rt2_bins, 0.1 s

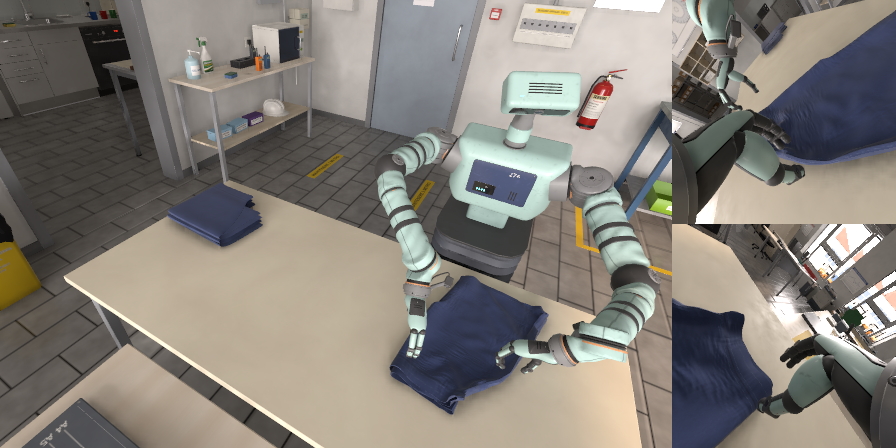R 691 -48 98, 9 4 -99, 94 32 10, 57, tips 12 5 104, 18 74 105, 3 74 105. L 613 176 82, 0 -3 -100, -16 99 -3, 34, tips 12 -16 104, 18 -63 106, 4 -63 105. Base. Camera 1228 6 811, -71 -38 -60, -50 86 5

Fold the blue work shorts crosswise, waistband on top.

0 129 128 127 127 129 127 75 128 128 128 128 128 128 128 128 128 134 122 129 127 128 141 127 128 129 128 128 127 128 128 128 128 128 128 128
